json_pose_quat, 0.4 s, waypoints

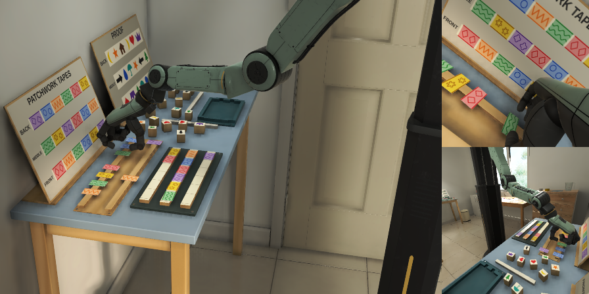R 742 -17 822, 1 0 -100, 95 30 1, 26, tips 22 25 128, 22 88 130, 8 52 89, -13 49 79. Base. Camera -183 1212 1565, 40 -81 -43, -89 -45 3
{"arm": {"position": [0.742, -0.017, 0.822], "rotation": [0.005, 0.592, 0.806, 0.002], "gripper": 0.026, "thumb": [0.022, 0.025, 0.128], "index": [0.022, 0.088, 0.130], "middle": [0.008, 0.052, 0.089], "ring": [-0.013, 0.049, 0.079]}, "base": [0.000, 0.000, 0.000]}

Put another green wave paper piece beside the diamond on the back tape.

{"arm": {"position": [0.742, -0.017, 0.806], "rotation": [0.005, 0.593, 0.805, 0.003], "gripper": 0.027, "index": [0.022, 0.087, 0.130]}}
